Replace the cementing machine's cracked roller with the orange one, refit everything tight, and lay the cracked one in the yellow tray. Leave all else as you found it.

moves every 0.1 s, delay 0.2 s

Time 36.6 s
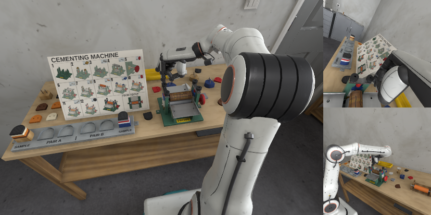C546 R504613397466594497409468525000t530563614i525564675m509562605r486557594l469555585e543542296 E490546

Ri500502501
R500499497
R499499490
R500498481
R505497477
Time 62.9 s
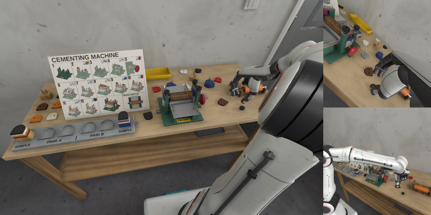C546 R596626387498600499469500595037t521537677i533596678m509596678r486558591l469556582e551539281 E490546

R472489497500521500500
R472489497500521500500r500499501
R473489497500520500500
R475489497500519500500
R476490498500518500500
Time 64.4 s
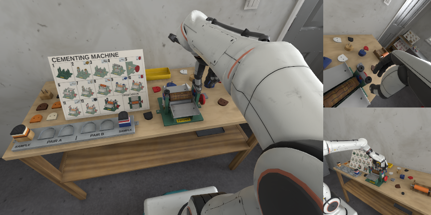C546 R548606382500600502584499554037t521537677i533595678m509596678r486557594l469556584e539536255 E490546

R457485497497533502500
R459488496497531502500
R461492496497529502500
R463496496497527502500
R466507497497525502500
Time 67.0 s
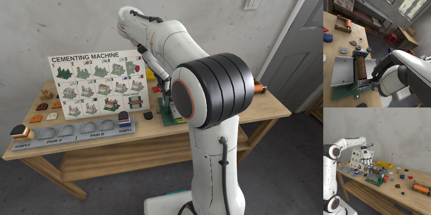C546 R510611379500600499590500456017t522546676i534583678m509585678r486557593l470556583e523543295 E490546

R501497499500471500500r500500496l501501497
R501497498500456500500t501522493i498490497m500489495r500500496l500501497
R502497499501450500500t500525492i498489496m500488495r500501496l500500497
R502498499502450500500t500528490i498488495m500487494r500501496l500501497
R502498499502451501500t500530489i498487495m500486494r500501496l500501497
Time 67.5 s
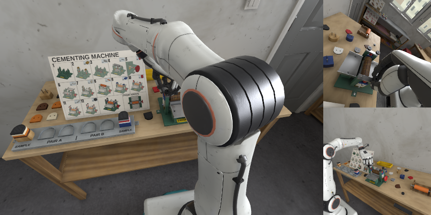C546 R510611378500600498600500502014t523547676i533582678m508584678r486557586l470558577e526539286 E490546

R502498499501450501500r499501496l500501497
R502498499502450500500i498489496r499501497l500501497
R502498499503454501500
R502498499502460501500i497489496m499486493r500502499
R502498500502464501500
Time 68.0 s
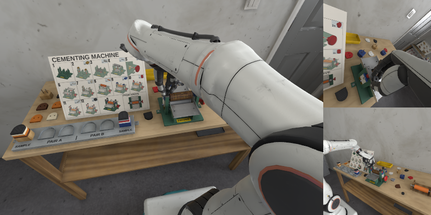C546 R509611378500600497558502582014t523547676i534581677m509584678r486558580l469559573e540536260 E490546

R502498500502467501500
R503498500502472501500t500529489r499502499
R502499500502475501500
R502499500501476501500
R502499501501475501500
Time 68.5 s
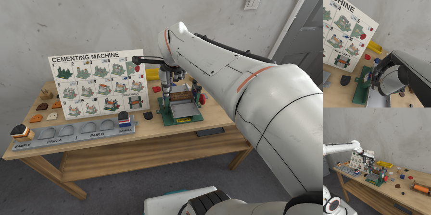C546 R509611378500600498499502600014t523548676i533582677m508584678r486561579l469560572e543538247 E490546

R502499501501475501500
R502499501501475501500
R502499501500475501500
R502499501500475501500t499528489
R501499502500473501500
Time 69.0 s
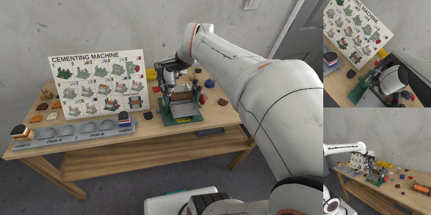C546 R509611378500600499454501589014t523548676i533582677m508584678r485561579l469560572e539537248 E490546

R501499502500471501500
R501499501500469501500
R501499501499466501500
R501500502499463501500
R501500502499459501500t498528490m500485493
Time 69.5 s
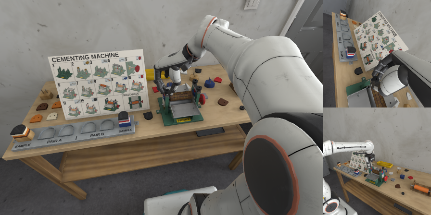C546 R509611378500600500415500552014t522548676i533582677m508584678r485561579l469560572e537536260 E490546

R501499501499456501500
R500499502498456500500
R500499502498456500500
R500499501498460500500
R500498501498476500500
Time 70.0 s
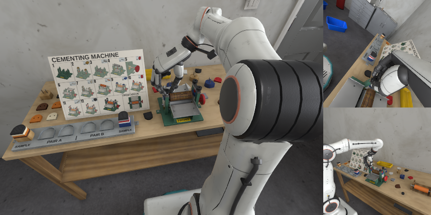C546 R510610378499600501403499477014t522548676i534582677m509584678r485561579l469560572e538538285 E490546

R500497501
R500496501
R500496500t498525491i498491496m499486493
R500497499t498519494i499494498m499488494
hold
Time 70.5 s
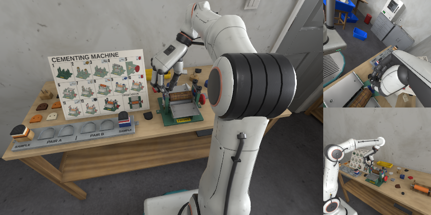C546 R510609379499600500414499449014t521548676i534582677m509585678r485561579l469560572e537542297 E490546

Rt500519494m499486494
hold
hold
hold
R501499499
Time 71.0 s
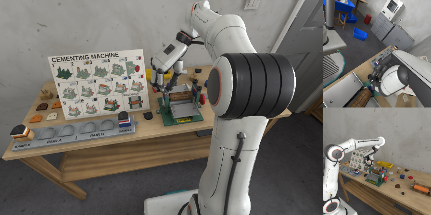C546 R509609379499600499414499449014t519548676i534582677m508585678r485561579l469560572e537542297 E490546

R502499498
hold
R501499499
Rt501519494
hold
R504490499500502500500
R510476499500504500500
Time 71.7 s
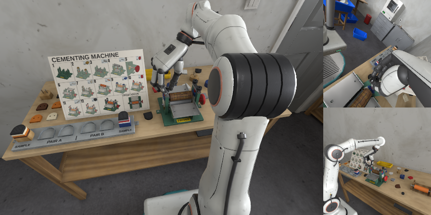C546 R510609378499600499414498449014t519548676i534582677m508585678r485561579l469560572e537542297 E490546

R524473499500510500500t502521493i498493497m500485493
R539481499500517500500
R549493499500521500500t502524492i498492497m500484492
R552503499500523500500t502527491i498490497m499483492
R551508499500523499500t502528490m499482492
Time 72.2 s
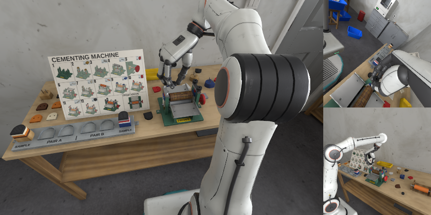C546 R520600379499600499407498463014t520548676i534582677m509585678r485561579l469560572e540541293 E490546

R552509499500523499500
R551509499500523499500i498489496
R552509499501522499500
R551509499501522499500
R551509499501523499500
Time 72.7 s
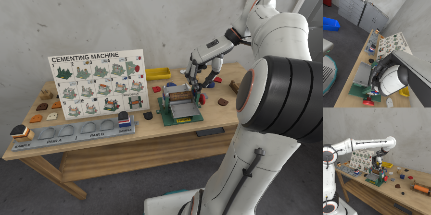C546 R547603379498600498400498506014t521548676i534582677m509585678r485561579l469560572e545539286 E490546

R551510499500523498500
R552509499500523498500
R550511500501522498500
R549513500501522498500
R546520499500520498500
